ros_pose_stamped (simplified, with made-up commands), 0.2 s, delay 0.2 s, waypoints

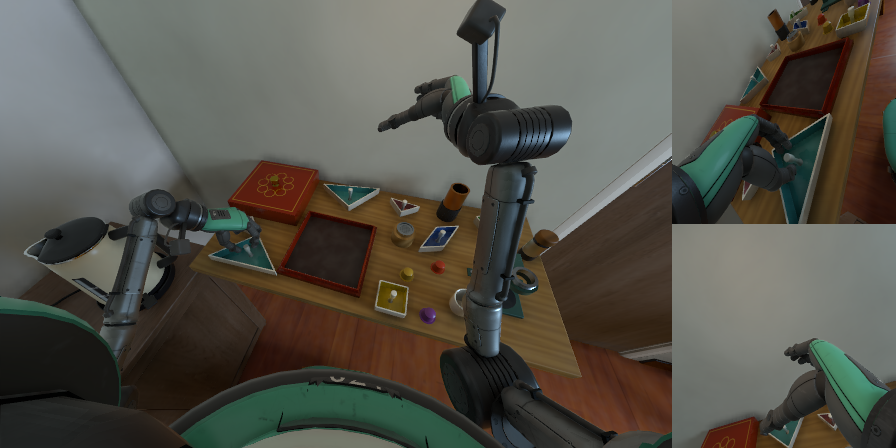R 520 -55 365, 56 67 -48, 81 -55 18, 96, tips 15 -12 123, 21 106 124, 4 106 125, -13 107 122, -28 104 102. L 391 293 54, 0 0 -100, -64 77 0, 23, tips 15 -28 124, 23 -66 125, 7 -67 125, -10 -40 66, -21 -39 60. Base. Head 8 48. Camera 95 10 542, 63 9 -77, 13 -99 -1
right_pose: {position: {x: 0.5202, y: -0.0549, z: 0.3650}, orientation: {x: -0.737, y: -0.442, z: -0.483, w: 0.167}}
right_gripper: {position: 0.0960}
right_thumb: {thumb_x: 0.0149, thumb_y: -0.0120, thumb_z: 0.1231}
right_index: {index_x: 0.0211, index_y: 0.1056, index_z: 0.1242}
right_middle: {middle_x: 0.0039, middle_y: 0.1063, middle_z: 0.1253}
right_ring: {ring_x: -0.0125, ring_y: 0.1067, ring_z: 0.1216}
right_little: {little_x: -0.0281, little_y: 0.1044, little_z: 0.1022}
left_pose: {position: {x: 0.3914, y: 0.2934, z: 0.0538}, orientation: {x: -0.341, y: 0.940, z: 0.000, w: 0.000}}
left_gripper: {position: 0.0234}
left_thumb: {thumb_x: 0.0151, thumb_y: -0.0283, thumb_z: 0.1243}
left_index: {index_x: 0.0234, index_y: -0.0663, index_z: 0.1254}
left_middle: {middle_x: 0.0066, middle_y: -0.0671, middle_z: 0.1250}
left_ring: {ring_x: -0.0098, ring_y: -0.0402, ring_z: 0.0659}
left_little: {little_x: -0.0213, little_y: -0.0392, little_z: 0.0598}
base: {forward: 0.0000, left: 0.0000, turn_left: 0.000}
head: {pan: 0.132, tilt: 0.840}

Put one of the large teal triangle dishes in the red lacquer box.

right_pose: {position: {x: 0.5196, y: -0.0549, z: 0.3651}, orientation: {x: -0.737, y: -0.441, z: -0.485, w: 0.166}}
left_pose: {position: {x: 0.3915, y: 0.2935, z: 0.0498}, orientation: {x: -0.341, y: 0.940, z: -0.001, w: -0.002}}
left_thumb: {thumb_x: 0.0151, thumb_y: -0.0275, thumb_z: 0.1242}
left_index: {index_x: 0.0235, index_y: -0.0651, index_z: 0.1249}
left_middle: {middle_x: 0.0066, middle_y: -0.0661, middle_z: 0.1245}
left_ring: {ring_x: -0.0099, ring_y: -0.0402, ring_z: 0.0660}
left_little: {little_x: -0.0211, little_y: -0.0392, little_z: 0.0598}
base: {forward: -0.0001, left: -0.0001, turn_left: 0.000}
head: {pan: 0.148, tilt: 0.836}
